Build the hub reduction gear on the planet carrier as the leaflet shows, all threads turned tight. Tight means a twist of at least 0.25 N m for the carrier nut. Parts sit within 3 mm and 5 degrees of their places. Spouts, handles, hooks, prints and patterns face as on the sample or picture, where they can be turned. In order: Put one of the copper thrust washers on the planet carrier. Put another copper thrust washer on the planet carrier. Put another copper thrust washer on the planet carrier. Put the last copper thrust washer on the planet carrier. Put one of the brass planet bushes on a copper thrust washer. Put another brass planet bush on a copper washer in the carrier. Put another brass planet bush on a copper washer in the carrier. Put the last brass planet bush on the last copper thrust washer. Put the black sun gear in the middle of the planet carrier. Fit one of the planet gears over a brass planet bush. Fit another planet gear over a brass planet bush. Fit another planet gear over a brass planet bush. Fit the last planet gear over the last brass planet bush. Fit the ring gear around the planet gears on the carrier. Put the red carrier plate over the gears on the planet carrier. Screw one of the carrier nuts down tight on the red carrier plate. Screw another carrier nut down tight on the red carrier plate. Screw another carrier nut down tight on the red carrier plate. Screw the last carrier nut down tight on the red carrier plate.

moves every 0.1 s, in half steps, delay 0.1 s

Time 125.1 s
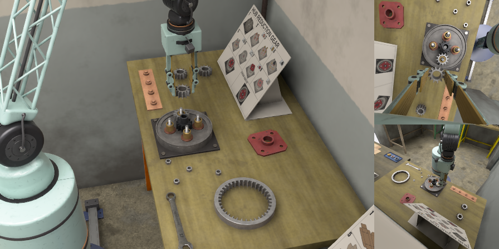C541 R494748590500600502403501475055e433574544

R509500396496506500500
R510500398
R511504399
R508518414494502500500
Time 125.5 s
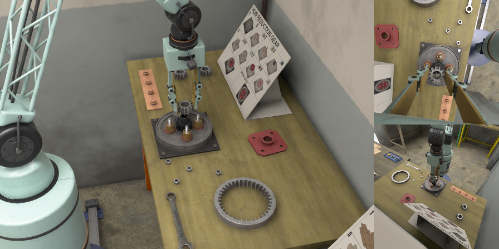C541 R496748567500600502402501479055e433570532

R506530431
R505536462
R502534489
R501522502
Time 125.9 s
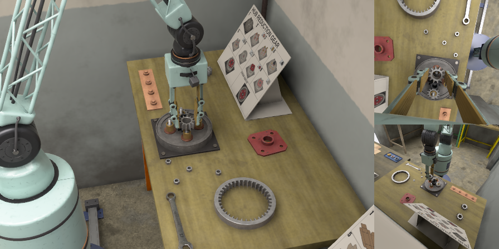C541 R497754555500600501402500480055e437571527

hold
R500498500502500499500
R500500500
hold
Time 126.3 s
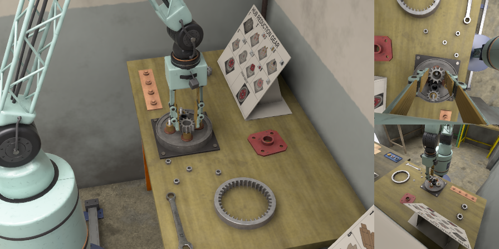C541 R497756555500600500402500479055e439572528

R500500500
R500504500
R500508500500502500500
R500510500
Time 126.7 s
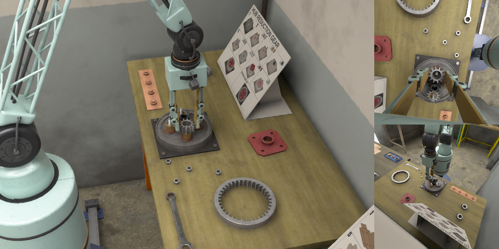C541 R497757555500600500402500480055e440573528

R500508500
R500508500
R500510500
R500510500
